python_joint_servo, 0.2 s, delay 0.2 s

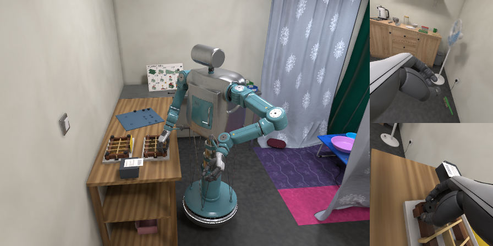R joints 13 20 -44 120 -3 -84 40, 387 -87 65, 0 0 -100, 99 15 0, 28, tips 15 26 124, 24 68 125, 5 69 125. L joints 83 81 -109 122 0 -62 172, 505 423 222, 78 -25 -57, -31 -95 0, 13, tips 15 -33 124, 21 -61 125, 4 -61 125. Torso joints 369. Base. Camera 1194 1092 1020, -57 -68 -47, -76 65 -1
right.servo_j([0.233, 0.344, -0.775, 2.102, -0.059, -1.460, 0.707])
right.gripper.move(0.028)
right.move_thumb(0.015, 0.026, 0.124)
right.move_index(0.024, 0.068, 0.125)
right.move_middle(0.005, 0.069, 0.125)
left.servo_j([1.456, 1.418, -1.910, 2.134, 0.002, -1.085, 3.007])
left.gripper.move(0.013)
left.move_thumb(0.015, -0.033, 0.124)
left.move_index(0.021, -0.061, 0.125)
left.move_middle(0.004, -0.061, 0.125)
torso.move(0.369)
base.move(0.000, 0.000, 0.000)

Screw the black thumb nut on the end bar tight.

right.servo_j([0.486, 0.631, -0.869, 1.985, 0.768, -1.078, -0.078])
right.gripper.move(0.029)
right.move_thumb(0.015, 0.024, 0.124)
right.move_index(0.024, 0.069, 0.125)
right.move_middle(0.006, 0.069, 0.125)
left.move_middle(0.004, -0.060, 0.125)
